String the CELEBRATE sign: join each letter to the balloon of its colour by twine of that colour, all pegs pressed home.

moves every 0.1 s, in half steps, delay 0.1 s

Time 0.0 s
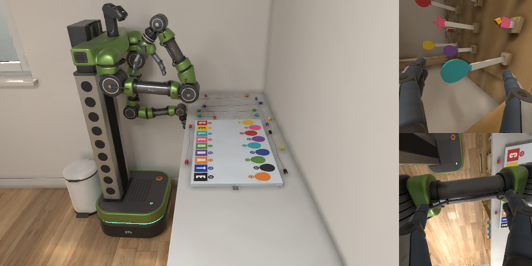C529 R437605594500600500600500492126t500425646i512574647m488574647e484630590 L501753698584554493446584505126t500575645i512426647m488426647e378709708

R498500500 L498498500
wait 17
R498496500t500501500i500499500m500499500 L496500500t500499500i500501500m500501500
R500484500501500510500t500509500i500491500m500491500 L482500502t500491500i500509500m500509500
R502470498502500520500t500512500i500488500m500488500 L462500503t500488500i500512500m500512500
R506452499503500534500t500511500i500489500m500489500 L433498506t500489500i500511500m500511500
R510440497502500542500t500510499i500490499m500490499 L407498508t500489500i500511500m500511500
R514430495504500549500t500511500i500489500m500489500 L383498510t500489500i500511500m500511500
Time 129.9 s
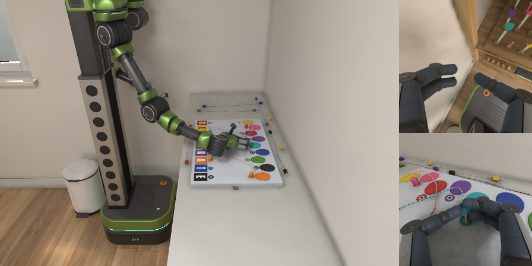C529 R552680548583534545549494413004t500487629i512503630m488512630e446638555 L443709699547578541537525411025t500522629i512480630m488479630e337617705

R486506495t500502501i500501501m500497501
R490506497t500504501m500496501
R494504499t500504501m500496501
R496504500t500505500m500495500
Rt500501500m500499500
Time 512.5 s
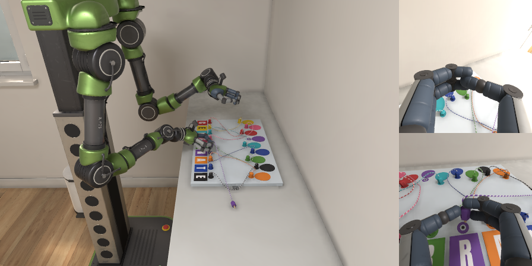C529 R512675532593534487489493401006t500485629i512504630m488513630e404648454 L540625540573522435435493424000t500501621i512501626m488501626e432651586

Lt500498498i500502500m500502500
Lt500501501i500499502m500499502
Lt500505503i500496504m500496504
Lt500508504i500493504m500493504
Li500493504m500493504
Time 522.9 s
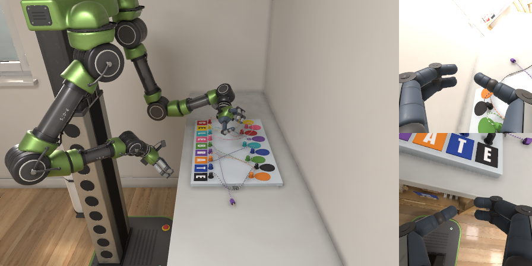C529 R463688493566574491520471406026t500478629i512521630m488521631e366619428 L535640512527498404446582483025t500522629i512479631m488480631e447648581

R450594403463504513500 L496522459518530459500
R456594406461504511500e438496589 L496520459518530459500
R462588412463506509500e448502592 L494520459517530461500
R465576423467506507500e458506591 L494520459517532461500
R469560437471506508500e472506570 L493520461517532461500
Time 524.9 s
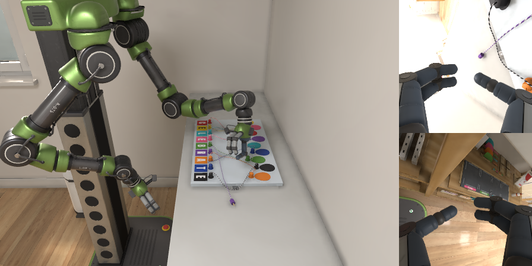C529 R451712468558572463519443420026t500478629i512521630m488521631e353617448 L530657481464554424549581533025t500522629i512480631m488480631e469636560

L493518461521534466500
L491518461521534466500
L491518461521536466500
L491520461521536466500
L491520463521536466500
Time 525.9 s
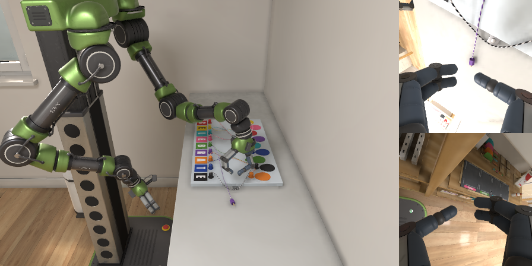C529 R451712468558572463519443420026t500478629i512521630m488521631e353617448 L528667465470588464591538515025t500522629i512480631m488480631e468628542

L489524465523534466500
L491526467523536466500
L491526467521536466500
L491526469521534468500
L490524471519532470500
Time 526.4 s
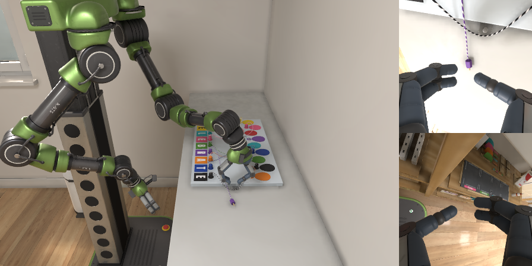C529 R451712468558572463519443420026t500478629i512521630m488521631e353617448 L527672459484597484599515496025t500522629i512480631m488480631e464626535

L492520475516528473500
L492518481514524477500
L495512486510516483500
hold
L498502498502504496500
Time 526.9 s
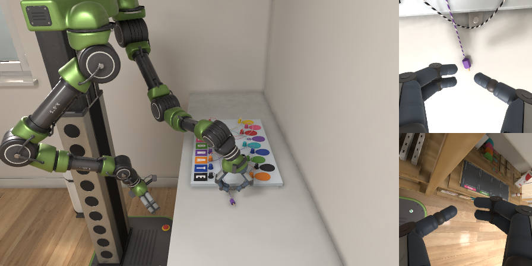C529 R451712468558572463519443420026t500478629i512521630m488521631e353617448 L526676455497600495598502482025t500522629i512480631m488480631e461626532

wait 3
L498498502
hold
L498508502500492498500
L498520504500484498500
L498532504500476498500
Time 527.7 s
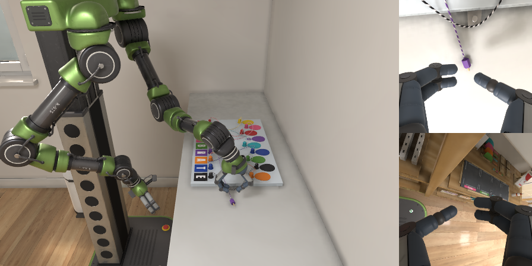C529 R451712468558572463519443420026t500478629i512521630m488521631e353617448 L526676455498600495599501483025t500522629i512480631m488480631e460625532

L500536504500472498500
L500544502500476500500
L500552502
L500550502
L500540502
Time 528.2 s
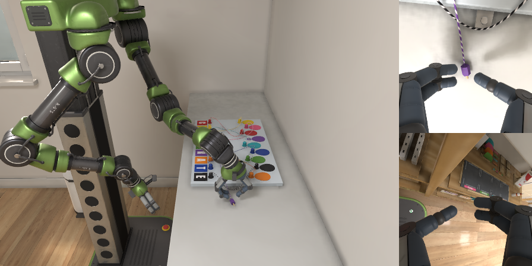C529 R451712468558572463519443420026t500478629i512521630m488521631e353617448 L526684455499600495600501497025t500522629i512480631m488480631e461624530

L498526502
L498516504
L498510502
hold
hold
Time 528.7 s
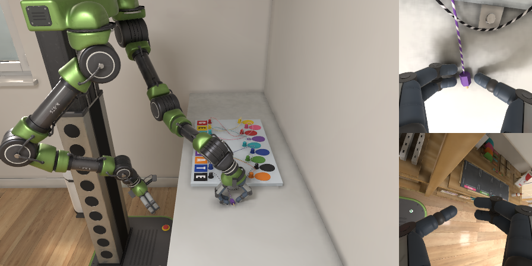C529 R451711468558572463519443420026t500478629i512521630m488521631e353617448 L526690455499600495600501498025t500522629i512480631m488480631e461623529

Lt500500501
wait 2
Lt500496501i500505500m500505500
hold
L498502504t500496501i500505500m500505500
Lt500495500i500505500m500505500
L498502504500500500500t500495500i500505500m500505500
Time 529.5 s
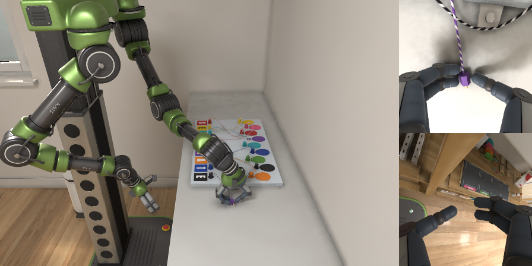C529 R451712468558572463519443420026t500478629i512521630m488521631e353617448 L526690455499600495600501498016t500517629i512484631m488484631e461623529

Lt500495500i500505500m500505500
Lt500501501i500505500m500500499
Lt500501500i500505499m500500499
Li500506499
L498502504i500506500
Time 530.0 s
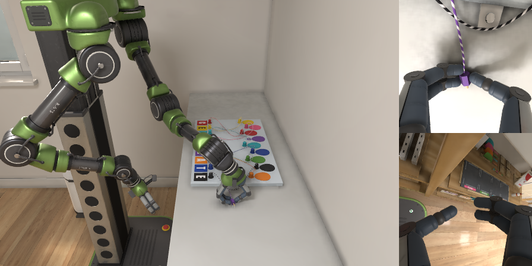C529 R451711468558572463519443420026t500478629i512521630m488521631e353617448 L526690455499600495600500498010t500515629i512490631m488486631e461624529

hold
Li500506499
Li500506499
Li500506499
Lt500498500i500502499m500501500
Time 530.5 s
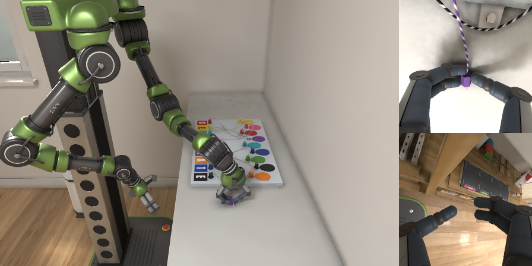C529 R451711468558572463519443420026t500478629i512521630m488521631e353617448 L526690455499600495600501498008t500516629i512495631m488486630e461624530

Lt500496498i500502498m500503499
L500498504t500495498i500503498m500504499
L498490504i500503498
L497482506498498502500i500503498
L499476508496494504500
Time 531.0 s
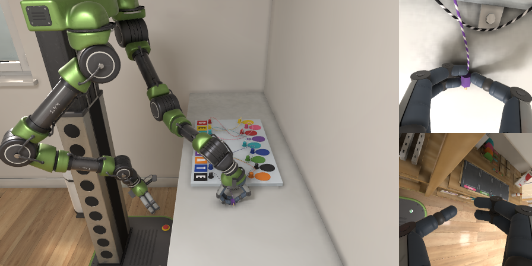C529 R451712468558572463519443420026t500478629i512521630m488521631e353617448 L526690455499600495600501498006t500515629i512496631m488487630e461624530

L501470514491488509500t500497498m500502499
L500464524485482515500t500497499
L499456532480478520500
L498448540476472524500
L498440546474470526500
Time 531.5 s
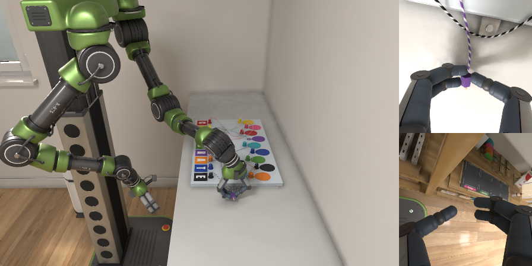C529 R451712468558572463519443420026t500478629i512521630m488521631e353617448 L526683459492599486599509508007t500515630i512496631m488487630e461628535

L500438548471468528500
L502436550469468529500t500496498
L506436551469468529500m500503499
L507436553469468529500t500495498
L509438553469468527500
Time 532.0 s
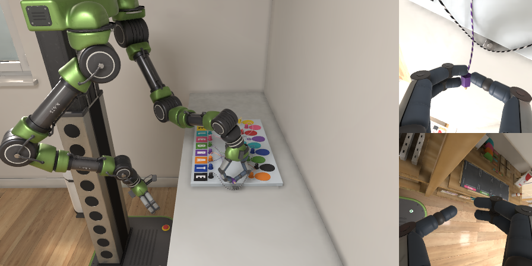C529 R451711468558572463519443420026t500478629i512521630m488521631e353617448 L526671467480591464592530525006t500515630i512496631m488487630e463633545

L511438553469468527500
L514438551469468527500t500496498
L516436552467468527500t500497498
L515438554467468527500
L517438554467468527500
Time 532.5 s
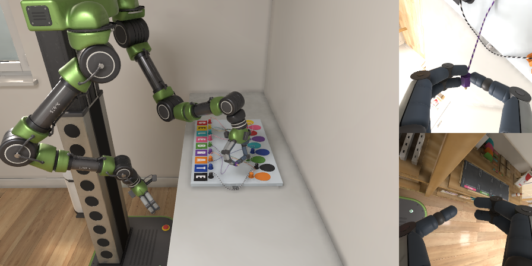C529 R451712468558572463519443420026t500478629i512521630m488521631e353617448 L529659476475577441578552535006t500515630i512496631m488487631e465636554

L517436554469468527500m500502499
L517438554469468529500
L517438554469466529500
L517440554469466529500
L517440554469468527500
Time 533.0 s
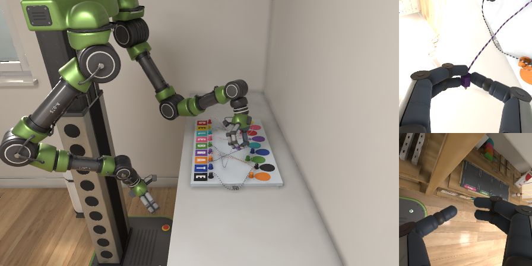C529 R451712468558572463519443420026t500478629i512521630m488521631e353617448 L533646486478558421558573537006t500515629i512496631m488487630e466638562

L517442556469468527500
L517444556469468529500
L519448558469468529500
L519450558469468529500
L517456560471468532500
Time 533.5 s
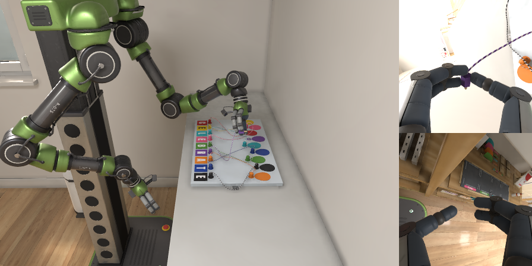C529 R451712468558572463519443420026t500478629i512521630m488521631e353617448 L536636495487539409537587532006t500515629i512496631m488487630e466639568

L517460562473468532500
L517468562473468534500
L516476564475468534500
L514486566475468534500
L514494567477468534500
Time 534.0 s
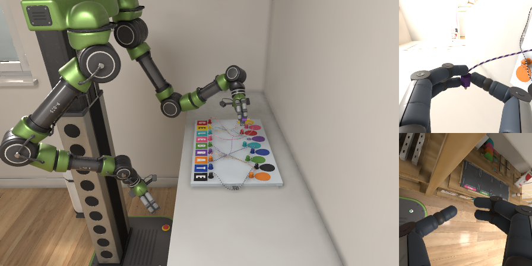C529 R451711469558572463519443420026t500478629i512521630m488521631e353617448 L541628508503518402508598518006t500515629i512496631m488487630e463642577

L512504569477470536500
L512512569477470538500
L512520569479470538500
L512528569481470538500
L510534567480472540500
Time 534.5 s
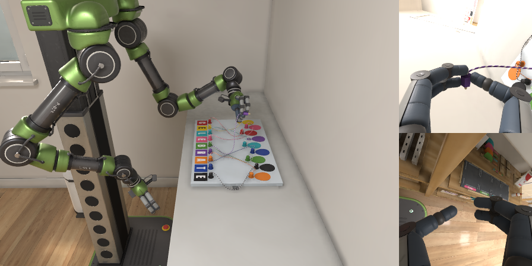C529 R451711469558572463519443420026t500478629i512521630m488521631e353617448 L544629521521506402481598502006t500515629i512496631m488487630e457645583

L510540567482472541500
L510544565482472543500
L510546565482474543500
L511550563484474543500
L511552561484474543500
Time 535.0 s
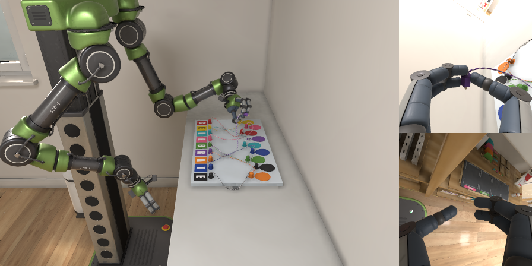C529 R451711469558572463519443420026t500478629i512521630m488521631e353617448 L547637534538503407455588485006t500515629i512496631m488487630e451647586

L513554559486474543500
L513556559486476545500
L515556556486478545500
L517556554486478547500
L520558550486478547500
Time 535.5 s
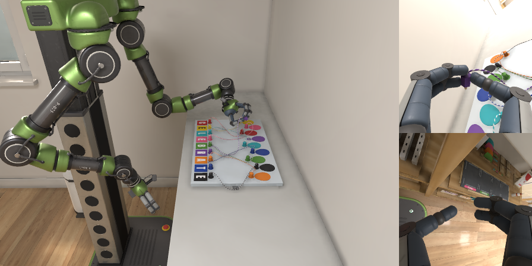C529 R451711469558572463519443420026t500478629i512521630m488521631e353617448 L550647544550507414437572469006t500515629i512496631m488487630e449648588

L520558546488478547500
L520560542488480547500
L521562538488482547500
L523564534488482549500
L523564532490482549500
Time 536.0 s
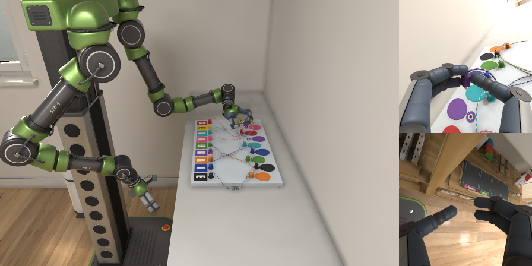C529 R451711469558572463519443420026t500478629i512521630m488521631e353617448 L554659553558517420424546454006t500515629i512496631m488487630e451647590

L524562528490484547500
L520556522492486543500
L517550518493488539500
L513540513493490532500
L507530511496492524500
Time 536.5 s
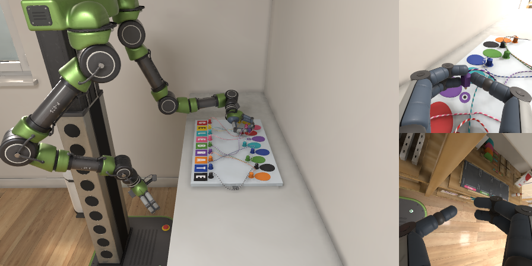C529 R451711469558572463519443420026t500478629i512521630m488521631e353617448 L559672559558531425419515443006t500515629i512496631m488487630e457645593

L503516506497494514500
hold
hold
hold
L500508500500500502500
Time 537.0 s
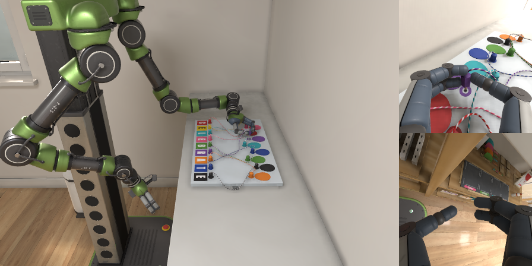C529 R451711469558572463519443420026t500478629i512521630m488521631e353617448 L560675560558534426420507440006t500515629i512496631m488487630e458645593

L500516498
L502520498
L502518496
L502516496
L503512494
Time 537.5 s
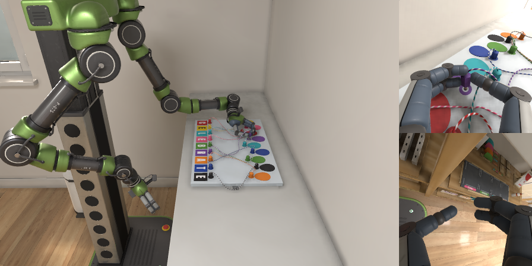C529 R451711469558572463519443420026t500478629i512521630m488521631e353617448 L560678560558535426420507440006t500515629i512496631m488487630e459644593

L500508496
L500504498
hold
hold
hold
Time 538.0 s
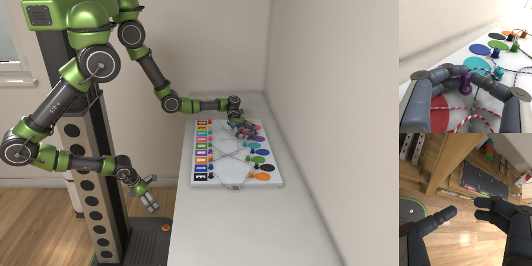C529 R451711469558572463519443420026t500478629i512521630m488521631e353617448 L561680559558534426420507440006t500515629i512496631m488487631e459644593

L496500504
L493502507t500496498m500503499
L491502509
L491504509
L491506509i500503498
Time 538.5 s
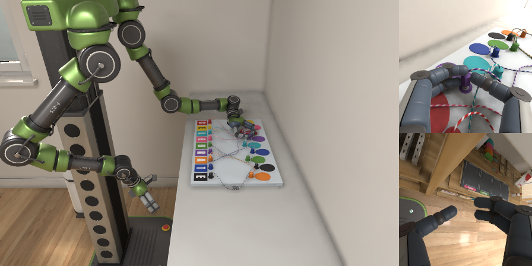C529 R451711469558572463519443420026t500478629i512521630m488521631e353617448 L560680560558534426420507440006t500515629i512496630m488487631e459644593

L493508507
L493510505
L494510503
L496512504
L496510502500500502500
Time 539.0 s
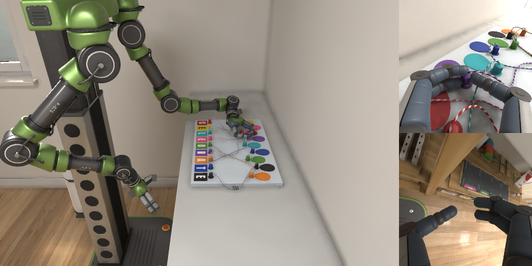C529 R451711469558572463519443420026t500478629i512521630m488521631e353617448 L559681561558534426420507440006t500515629i512496630m488488631e459644593

L496510502
hold
hold
L498504500i500502500m500502499
L498500500t500501499i500494500m500498499
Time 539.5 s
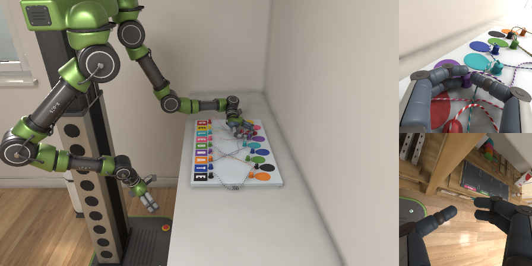C529 R451711469558572463519443420026t500478629i512521630m488521631e353617448 L559681561558534426420507440006t500515629i512496630m488488631e459644594

L498496500t500505500i500486501m500493500
L498490500502500500500t500507501i500484501m500492501
L494468495508500505500t500506501i500486501m500493501
L491452489515500509500i500493500
L482452476521500514500i500498500m500499500
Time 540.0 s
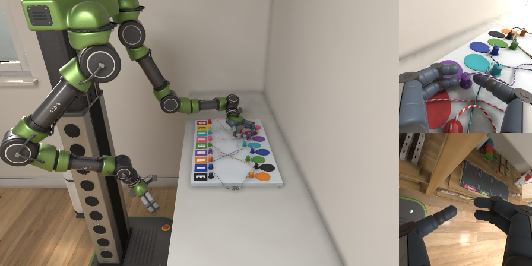C529 R451711469558572463519443420026t500478629i512521630m488521631e353617448 L559678561557538427420507440025t500521630i512479631m488480631e457645593

L477468468523500516500
L480490472517500514500
L488510481
L497524494
L500532500
